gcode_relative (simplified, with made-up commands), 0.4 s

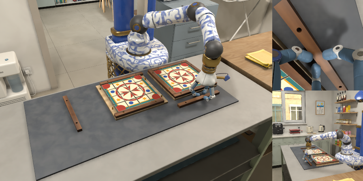R 594 65 16, 1 0 -100, 49 -87 0, 22, tips 0 -18 128, 17 8 132, -18 7 132. Base. Camera 1179 -601 680, -70 37 -61, 46 89 1

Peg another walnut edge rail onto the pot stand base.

G91 G1 X0.2 Y-0.1 Z14.3 A0.0 B0.0 C0.0 S7.4
